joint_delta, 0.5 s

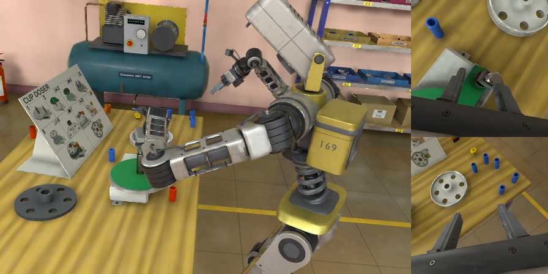R joints 39 46 -16 127 -133 100 34, 478 -261 242, 67 6 -74, 9 -100 0, 60. L joints 62 39 -69 98 -121 64 19, 540 108 86, 42 -32 -85, -60 -80 0, 46. Torso joints 424. Base. Camera -235 1090 761, 43 -79 -44, -85 -52 9

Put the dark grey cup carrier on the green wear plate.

R499500500500500499500500 L578484517510528577563500
